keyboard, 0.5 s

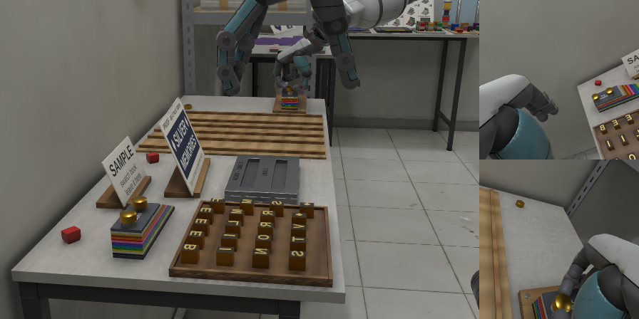R 152 350 1588, -2 100 -2, -71 0 71, 8, tips 23 37 133, 26 76 135, 9 55 79. L 62 124 644, 0 100 0, 100 0 5, 119, tips 22 14 152, 30 -130 154, 6 -130 154. Base. Camera 415, 0 34 94, 100 0 0

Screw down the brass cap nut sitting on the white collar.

R> a1 r1 w1 q22 thumb -3 -9 3 index -1 9 3 middle 0 0 1
